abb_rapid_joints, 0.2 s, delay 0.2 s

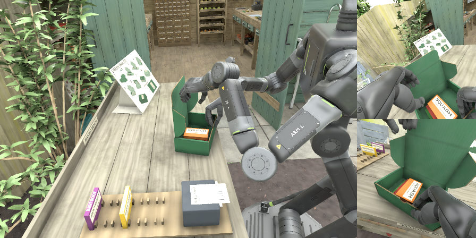R joints 22 30 -44 115 29 -64 51, 409 -34 919, -7 42 -90, 98 19 1, 0, tips 16 39 124, 21 52 125, 4 50 125, -13 47 121, -28 49 109. L joints 39 25 -31 122 32 -84 42, 474 67 1099, 17 -33 -93, -95 19 -25, 36, tips 15 -21 124, 21 -72 126, 4 -72 125, -13 -73 122, -27 -75 109. Torso joints 394. Base. Camera 264 904 1519, 28 -81 -51, -96 -29 -5
T_ROB_R: MoveAbsJ [22.4,29.9,-44.0,115.3,28.9,-64.0,51.1], vmax, fine, tool0;
T_ROB_R: g_MoveTo 0.0;
T_ROB_R: Set_thumb [15.7,39.2,123.8];
T_ROB_R: Set_index [21.1,51.6,125.4];
T_ROB_R: Set_middle [4.0,49.8,124.6];
T_ROB_R: Set_ring [-12.6,47.4,121.2];
T_ROB_R: Set_little [-27.9,48.7,108.7];
T_ROB_L: MoveAbsJ [39.1,25.2,-31.5,122.1,32.2,-84.2,42.4], vmax, fine, tool0;
T_ROB_L: g_MoveTo 35.9;
T_ROB_L: Set_thumb [15.4,-21.4,124.4];
T_ROB_L: Set_index [21.0,-72.2,125.6];
T_ROB_L: Set_middle [4.3,-72.4,125.2];
T_ROB_L: Set_ring [-12.6,-72.5,121.7];
T_ROB_L: Set_little [-27.4,-75.0,109.4];
Set_torso [393.9];
Set_base [0.0,0.0,0.0];

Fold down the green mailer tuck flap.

T_ROB_R: MoveAbsJ [22.1,29.8,-44.4,114.7,28.7,-63.8,50.9], vmax, fine, tool0;
T_ROB_R: Set_thumb [16.8,73.7,105.4];
T_ROB_R: Set_index [18.5,27.2,112.1];
T_ROB_R: Set_middle [4.5,42.9,121.0];
T_ROB_R: Set_ring [-12.0,45.1,120.1];
T_ROB_R: Set_little [-28.0,48.7,108.7];
T_ROB_L: MoveAbsJ [50.8,18.6,-32.1,114.1,29.9,-87.8,44.2], vmax, fine, tool0;
T_ROB_L: g_MoveTo 35.5;
T_ROB_L: Set_thumb [15.5,-21.1,124.3];
T_ROB_L: Set_index [21.3,-72.2,125.5];
T_ROB_L: Set_middle [3.6,-72.1,125.3];
T_ROB_L: Set_ring [-12.4,-73.2,121.5];
T_ROB_L: Set_little [-27.5,-75.1,109.4];
